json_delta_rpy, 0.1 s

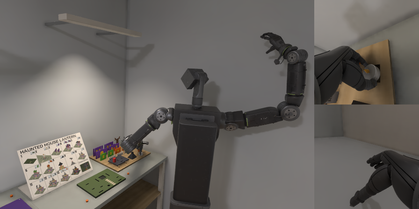R 129 -361 960, 96 28 -6, -8 45 89, 81, tips 13 -10 103, 18 89 104, 3 90 105, -11 90 102, -24 88 86. L 451 408 30, -3 0 -100, -100 -7 3, 21, tips 13 -16 104, 12 -63 105, 5 -37 62, -8 -34 55, -18 -33 50. Base. Camera -1123 108 818, 97 11 -21, 12 -99 6

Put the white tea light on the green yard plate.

{"right": {"position": {"x": 0.3, "y": 0.1, "z": 0.0}}, "left": {"position": {"x": -1.4, "y": 0.2, "z": 6.9}, "grip": 0.08, "thumb": {"thumb_x": 1.0, "thumb_y": -2.2, "thumb_z": 0.0}, "index": {"index_x": 0.1, "index_y": 1.3, "index_z": 0.0}}}
